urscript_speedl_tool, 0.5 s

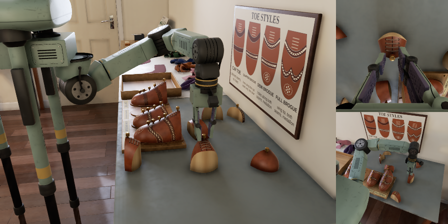R 105 391 768, 0 100 1, -99 0 -14, 26. Base. Camera 1312, -1 39 92, 100 1 0

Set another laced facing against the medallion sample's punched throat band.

speedl(in_tool([0.000, 0.000, 0.001, 0.00, 0.00, 0.00]), a=5)
rq_move(255)
set_base([0.000, 0.000, 0.000])
